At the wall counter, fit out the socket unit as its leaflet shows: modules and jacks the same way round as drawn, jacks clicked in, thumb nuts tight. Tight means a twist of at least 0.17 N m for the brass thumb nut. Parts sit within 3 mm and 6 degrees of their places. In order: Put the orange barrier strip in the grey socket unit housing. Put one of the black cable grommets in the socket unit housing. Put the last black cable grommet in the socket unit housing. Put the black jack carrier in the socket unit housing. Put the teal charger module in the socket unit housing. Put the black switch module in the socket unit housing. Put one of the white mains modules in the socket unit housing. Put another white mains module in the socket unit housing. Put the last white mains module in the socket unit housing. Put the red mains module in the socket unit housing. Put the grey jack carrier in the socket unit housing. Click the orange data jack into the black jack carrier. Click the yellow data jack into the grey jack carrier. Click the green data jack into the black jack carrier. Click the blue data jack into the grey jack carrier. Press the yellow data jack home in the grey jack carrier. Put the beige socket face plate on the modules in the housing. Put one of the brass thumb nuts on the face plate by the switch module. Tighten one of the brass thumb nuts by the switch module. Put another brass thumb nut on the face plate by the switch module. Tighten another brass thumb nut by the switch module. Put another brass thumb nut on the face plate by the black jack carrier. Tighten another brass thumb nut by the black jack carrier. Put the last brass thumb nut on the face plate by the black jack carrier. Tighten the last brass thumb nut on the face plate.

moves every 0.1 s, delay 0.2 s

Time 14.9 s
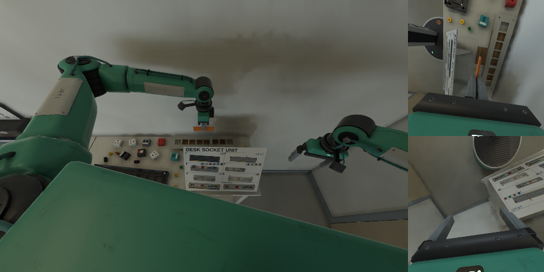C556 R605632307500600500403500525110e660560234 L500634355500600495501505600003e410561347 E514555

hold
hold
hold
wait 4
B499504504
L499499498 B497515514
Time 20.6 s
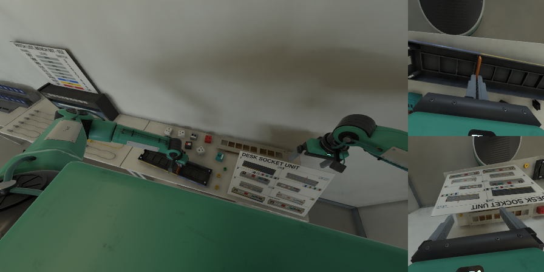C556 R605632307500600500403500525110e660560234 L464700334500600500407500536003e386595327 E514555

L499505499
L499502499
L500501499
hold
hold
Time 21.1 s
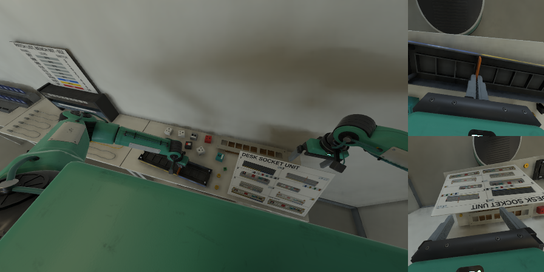C556 R605632307500600500403500525110e660560234 L464704334500600501407499537003e388597326 E514555

L499503500
L499507499
L500511499
L500512499
L499509500e505503502
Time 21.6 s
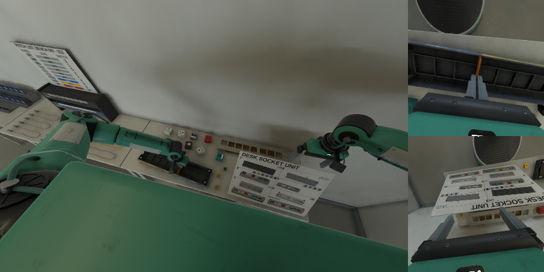C556 R605632307500600500403500525110e660560234 L464705334500600501407500537003e388598326 E514555

L499506499e504501502
hold
L500500499500500500510
hold
hold
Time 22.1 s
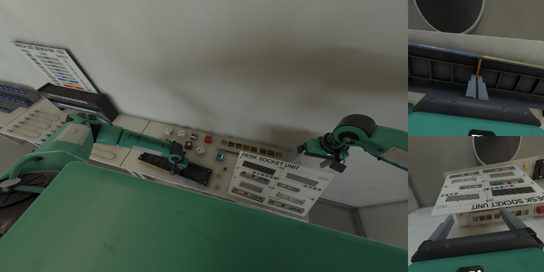C556 R605632307500600500403500525110e660560234 L464710334500600501407499537003e390600327 E514555

hold
hold
L499500499
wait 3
L499491499
L499482499
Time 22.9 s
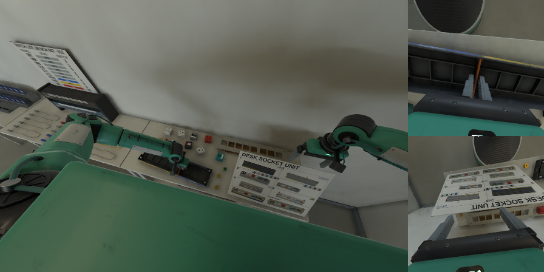C556 R605632307500600500403500525110e660560234 L465710334500600501407499537013e390600327 E514555

L499470500
L499463501500502500517
L499468510500515500500e495477508
L498479520500528500500e502477512
L498490528500537500500e507481513
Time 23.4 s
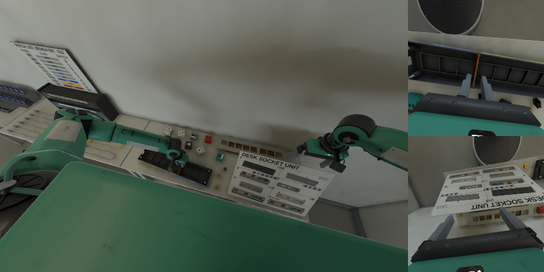C556 R605632307500600500403500525110e660560234 L464697335500600501408500540030e386594327 E514555

L497499529500541500500e511486513
L496503530500542500500
L496502530500542500500
L497502530500543500500
L497503528500541500500
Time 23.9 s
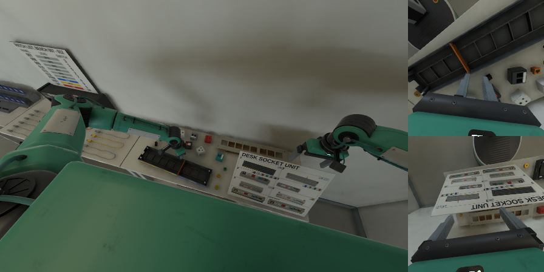C556 R605632307500600500403500525110e660560234 L463694350500600500456500590030e389585332 E514555

L497508524500534500500e514496509
L498513517501525500500e515501508
L498512510501514500500
L499509503
hold
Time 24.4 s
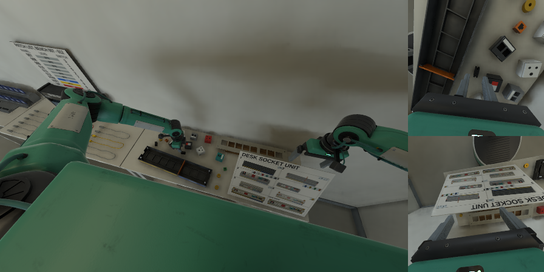C556 R605632307500600500403500525110e660560234 L462699362500600500515500599030e396582337 E514555

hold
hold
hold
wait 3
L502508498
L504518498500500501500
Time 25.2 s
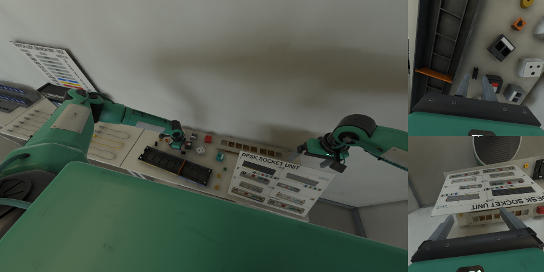C556 R605632307500600500403500525110e660560234 L462700363500600500517500599030e397583337 E514555

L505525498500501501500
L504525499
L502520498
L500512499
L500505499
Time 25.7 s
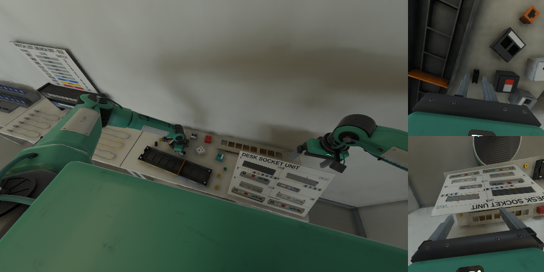C556 R605632307500600500403500525110e660560234 L464710362499600500518500598030e402590338 E514555

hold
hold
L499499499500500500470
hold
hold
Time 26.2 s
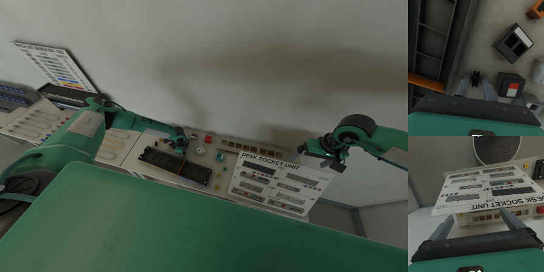C556 R605632307500600500403500525110e660560234 L464713362499600500518500598030e404592337 E514555

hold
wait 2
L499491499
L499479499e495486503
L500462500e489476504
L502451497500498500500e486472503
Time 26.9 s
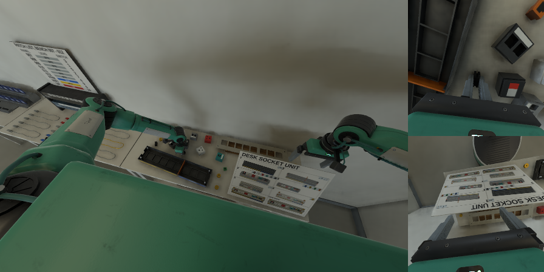C556 R605632307500600500403500525110e660560234 L464712362499600500518500598013e403592337 E514555

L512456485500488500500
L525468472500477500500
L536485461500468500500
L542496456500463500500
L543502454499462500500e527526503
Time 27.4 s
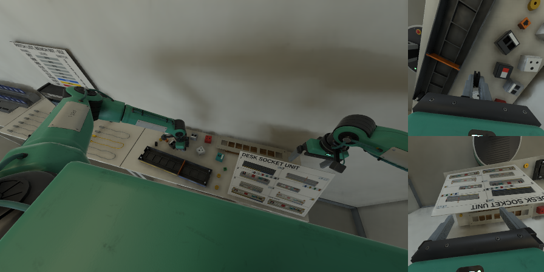C556 R605632307500600500403500525110e661560234 L470692357500600501500499600013e398581338 E514555

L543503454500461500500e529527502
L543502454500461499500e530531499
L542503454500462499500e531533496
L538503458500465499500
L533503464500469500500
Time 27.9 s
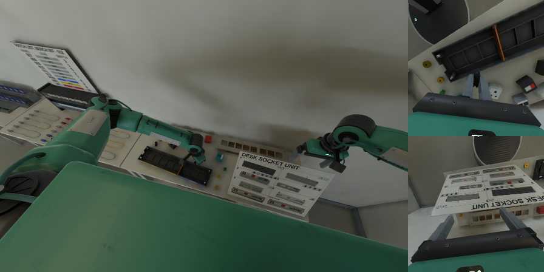C556 R605632307500600500403500525110e660560234 L492692333499600501436499577013e410594339 E514555

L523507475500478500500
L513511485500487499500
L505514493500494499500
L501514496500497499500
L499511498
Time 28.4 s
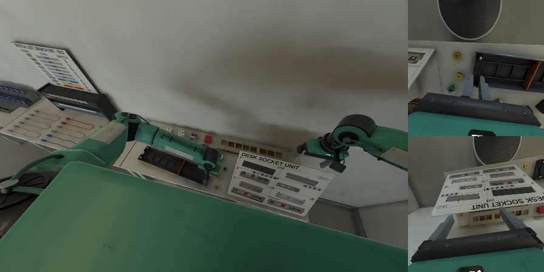C556 R605632307500600500403500525110e660560234 L507696317499600500408499539013e422609335 E514555

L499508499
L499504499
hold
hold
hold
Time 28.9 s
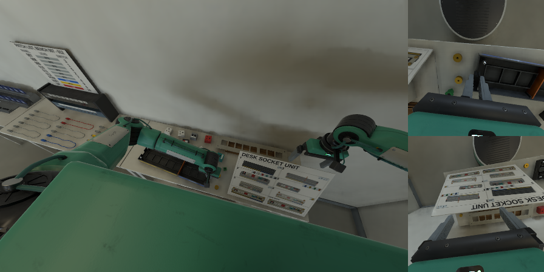C556 R605632307500600500403500525110e660560234 L508702316500600500407500537013e423612333 E514555

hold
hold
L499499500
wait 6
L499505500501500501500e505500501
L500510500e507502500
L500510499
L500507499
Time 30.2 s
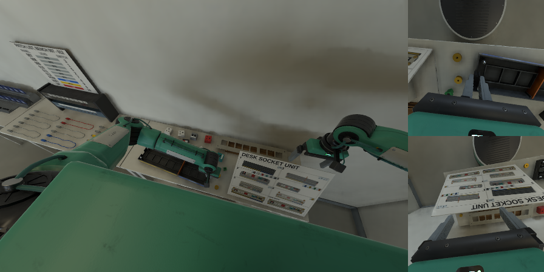C556 R605632307500600500403500525110e660560234 L508702317499600501407499537013e424612333 E514555

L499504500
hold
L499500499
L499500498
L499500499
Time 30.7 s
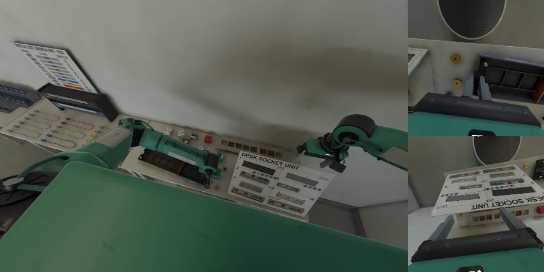C556 R605632307500600500403500525110e660560234 L508706317499600501407499537013e425614332 E514555

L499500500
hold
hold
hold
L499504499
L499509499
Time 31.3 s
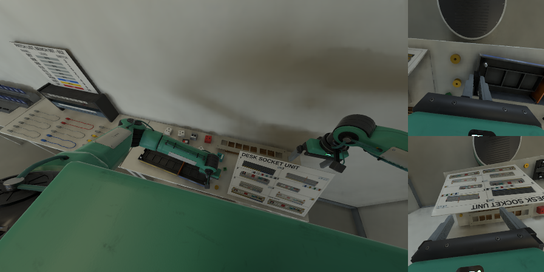C556 R605632307500600500403500525110e660560234 L508707317499600501407499537013e425614332 E514555

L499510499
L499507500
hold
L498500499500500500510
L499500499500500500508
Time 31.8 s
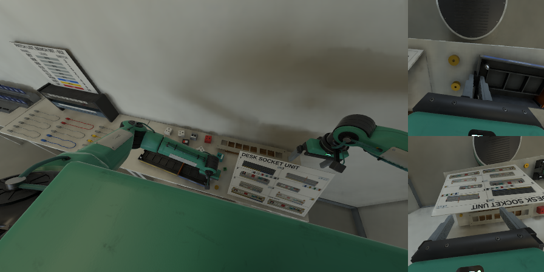C556 R605632307500600500403500525110e660560234 L508710317499600501407499537013e426616331 E514555

hold
hold
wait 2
L498490500
L498479500
L499467500e495484510
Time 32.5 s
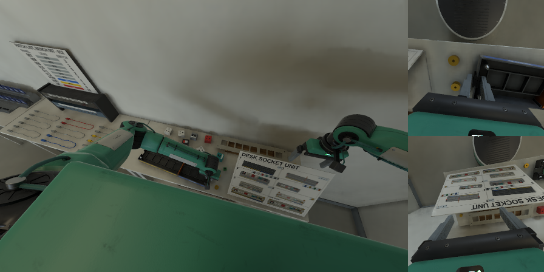C556 R605632307500600500403500525110e660560234 L508711317499600501407499537021e426616331 E514555

L495461501500500500509e491480512
L479467512500497500500e475478509
L460482524500494500500e459479502
L449493532500492500500e452479496
L445498534500491500500e451480492
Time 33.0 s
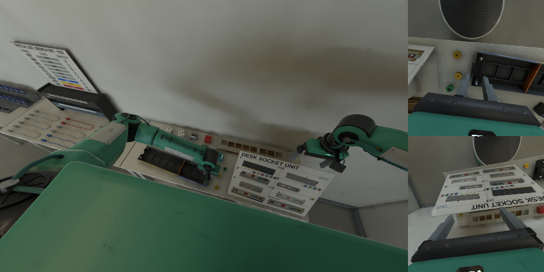C556 R605632307499600500403499525110e660560234 L505695319499600501406499535030e419607335 E514555

L446501533500491500500e455481490
L446501534500491500500e457481488
L447501535500492500500e461481487
L446501535500492500500e465482486
L446501534500491500500e469484486
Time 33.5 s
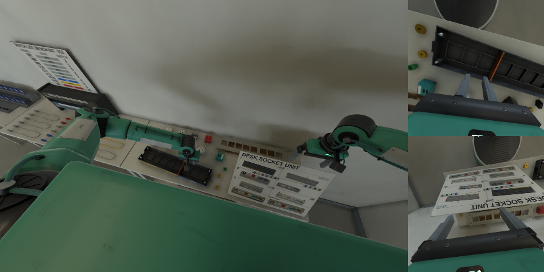C556 R605632307500600500403500525110e661560234 L478694337499600501402499520030e395597331 E514555

L447501533500491500500e473486486
L446501534500491500500e476486487
L447501534500492500500e481487489
L445501534500491500500
L447501534500491500500
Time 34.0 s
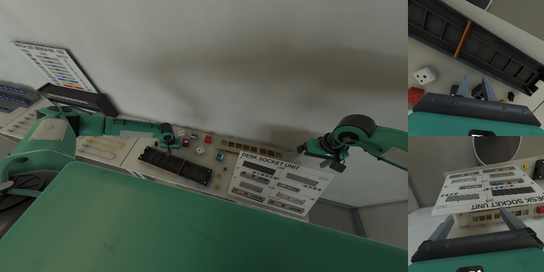C556 R605632307500600500403500525110e661560234 L450694355500600500400500505030e379588324 E514555

L447501533500492500500
L449502532500492500500
L457506527501493500500e500500500
L468511520501495500500
L483511510
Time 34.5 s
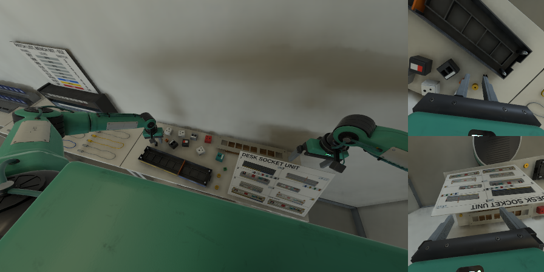C556 R605632307500600500403500525110e661560234 L422696374500600499401500489030e372585318 E514555

L495509503500499501500
L500504500
hold
hold
hold
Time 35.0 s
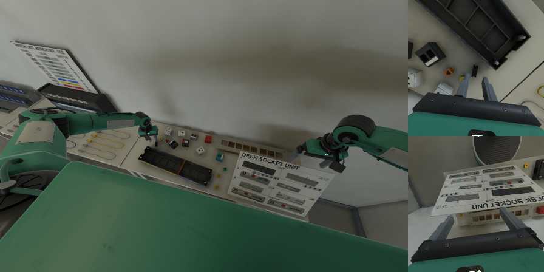C556 R605632307500600500403500525110e661560234 L413701380500600500401500484030e373587319 E514555

hold
hold
L501499498
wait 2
L500499499
hold
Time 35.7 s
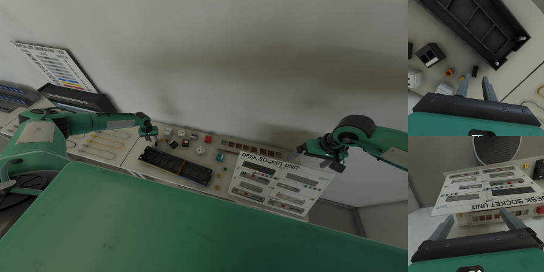C556 R605632307500600500403500525110e661560234 L413701380499600500401499484030e373587319 E514555

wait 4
L501508500
L501518501500501499500
L501525501
L500525501
L501520500
L500511500
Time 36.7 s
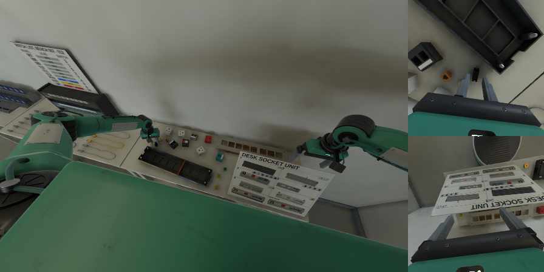C556 R605632307500600500403500525110e661560234 L414709380500600499401500485030e377591320 E514555

L500504499
L500500499
L500499499
L500499499500501500470
hold
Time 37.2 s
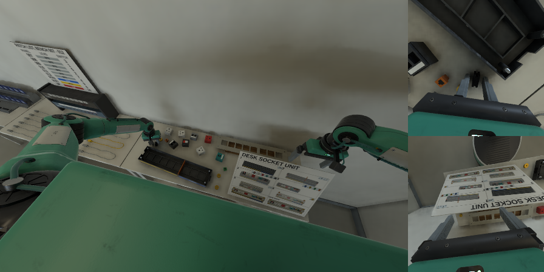C556 R605632307500600500403500525110e661560234 L414714380500600500401500485030e380595321 E514555

hold
hold
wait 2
L500490499
L500479499e492487500
L499462499e485476499
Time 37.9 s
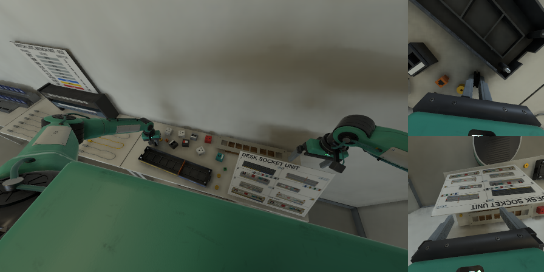C556 R605632307500600500403500525110e661560234 L414714380500600499401500486013e380595321 E514555

L497451496500502500500
L487455484500511500500
L476471469500521500500
L468488461500527500500
L467500460500529500500
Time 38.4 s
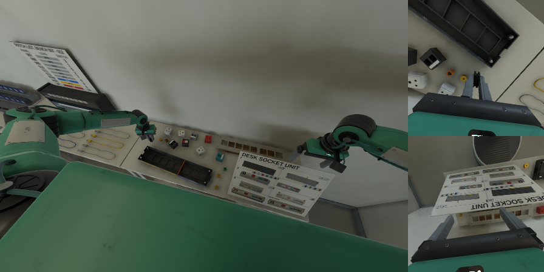C556 R605632307500600500403500525110e660560234 L408693374500600500400500502013e366581313 E514555

L475509469500523500500
L485512480500514500500
L493514490500507501500
L496514495500503501500
L499511498500501500500e505504506
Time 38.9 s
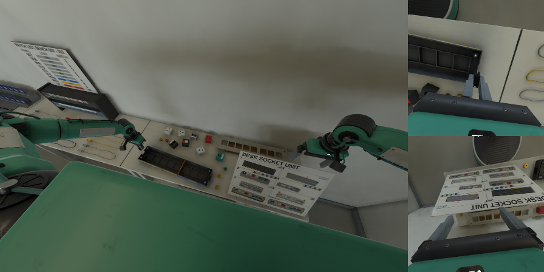C556 R605632307500600500403500525110e661560234 L397697361500600501407499536013e359578305 E514555

L500507498
L500503499
hold
L500499499
hold
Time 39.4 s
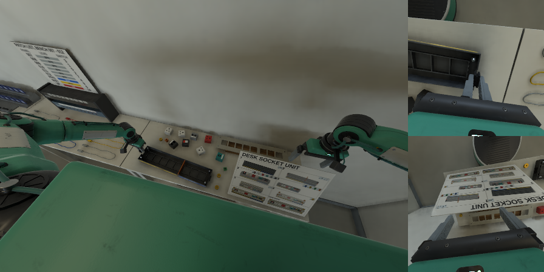C556 R605632307500600500403500525110e661560234 L397701361500600500407500536013e360579306 E514555

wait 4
L499505499
L499511498
L500512498
L500508499
L500503500
L500501499
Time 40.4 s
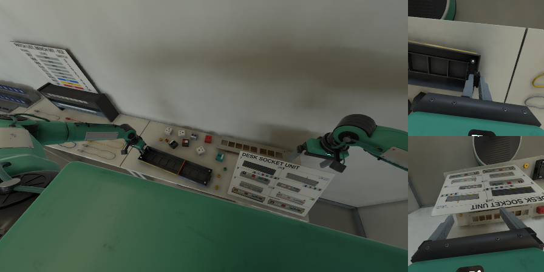C556 R605632307500600500403500525110e661560234 L397704360500600500407500536013e361581307 E514555

hold
L500500498
L500500498
L500500499
hold
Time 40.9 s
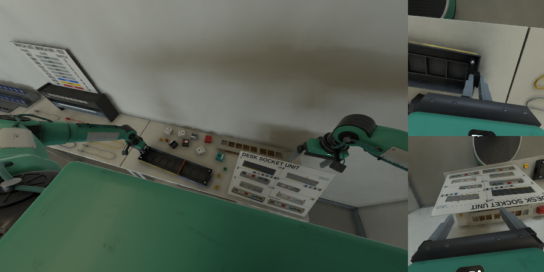C556 R605632307500600500403500525110e661560234 L397706360500600500407500536013e362582308 E514555

hold
hold
L500504499
L500508499
L500509499
L500507499
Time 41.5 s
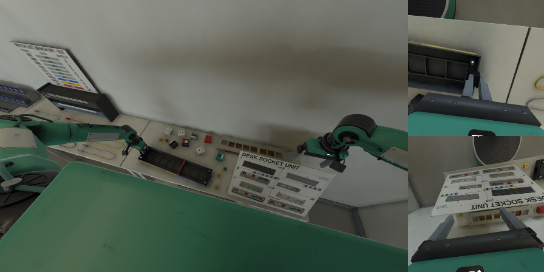C556 R605632307500600500403500525110e661560234 L396707361500600500407500536013e362583308 E514555

hold
L500500499500500500510
L500500499500500500508
hold
hold
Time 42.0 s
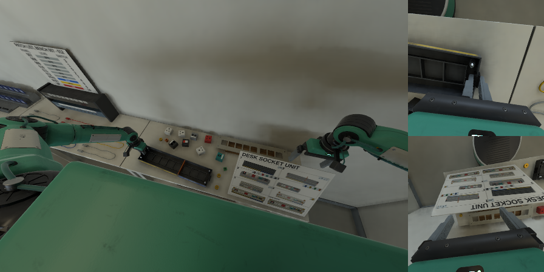C556 R605632307500600500403500525110e661560234 L396710360500600500407500536021e363585309 E514555

hold
hold
L501490499
L500481499
L500469500
L503463500500501500540
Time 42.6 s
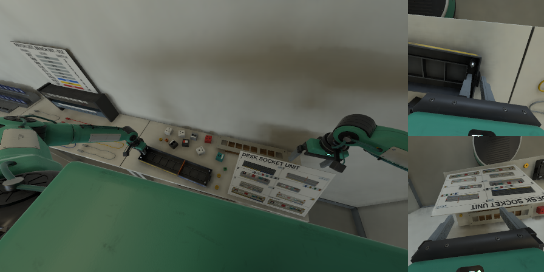C556 R605632307500600500403500525110e661560234 L397708360500600500407500536021e363584308 E514555

L519467506500504500540e498487502
L536478513500507500540e511497517
L550491519500509500520
L555499521500511500500
L556502522500511500500
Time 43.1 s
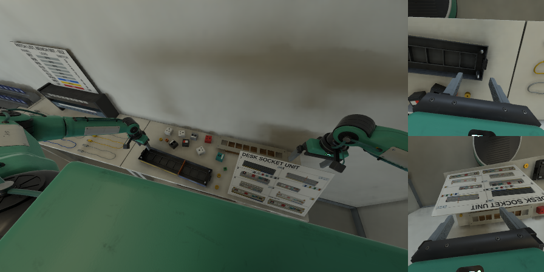C556 R605632308500600500403500525110e661560235 L407694365500600501410499543067e361578309 E514555

L556503521500511500500
L554503519500510500500
L550505518500510500500e538515527
L535512513500507500500e533513521
L521519508501504499500
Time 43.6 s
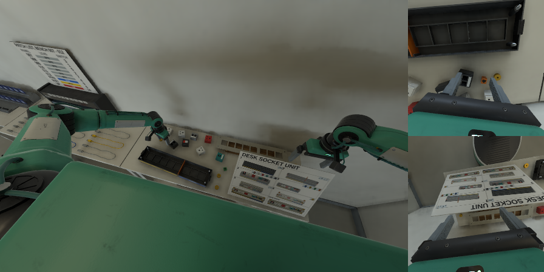C556 R605632307500600500403500525110e661560234 L436695375500600500420500560067e377586323 E514555

L508517503
L501510500
L499504499500500500500
hold
L500499499
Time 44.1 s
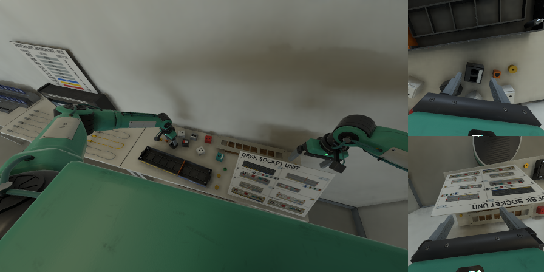C556 R605632307500600500403500525110e660560234 L444703379500600500423500564067e388592329 E514555

hold
hold
hold
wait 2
L502505498
L504511498
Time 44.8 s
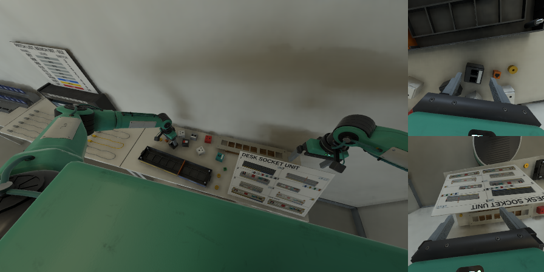C556 R605632307500600500403500525110e660560234 L444703379500600500423500564067e388592329 E514555

L504516498500501501500
L502517499
L500514498
L500508499
hold
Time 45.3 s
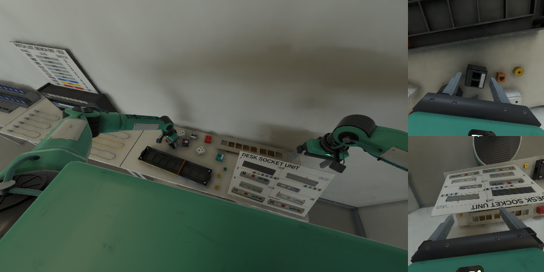C556 R605632307500600500403500525110e660560234 L445709378499600500424499565067e392596329 E514555

hold
L499499499501500500460
L499500499500500500460
L499500499500500500460
L500500499500500500490
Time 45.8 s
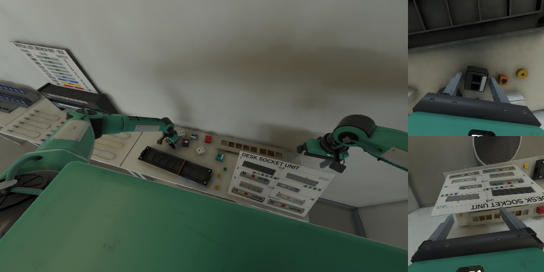C556 R605632307500600500403500525110e660560234 L445712378499600501424499565056e392597329 E514555

L500500499500500500490
L500500499500500500490
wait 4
L499491499
L499480499e494487503
L500463499
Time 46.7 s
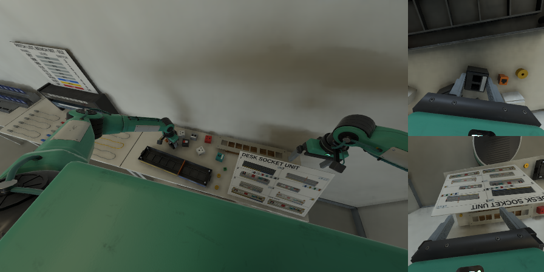C556 R605632307500600500403500525110e660560234 L445712378499600501424499565047e393597329 E514555

L502452497500501500500
L511454486500508500500
L523465472499516500500
L533482461499523500500
L538495456499527500500e511500508
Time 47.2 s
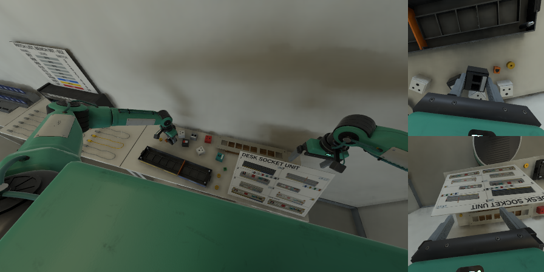C556 R605632307500600500403500525110e661560234 L447694376499600501427499568047e385587329 E514555

L541502453500529500500e518504511
L541502454500529500500
L540502454499529500500
L540502453499528499500
L540501453500528499500
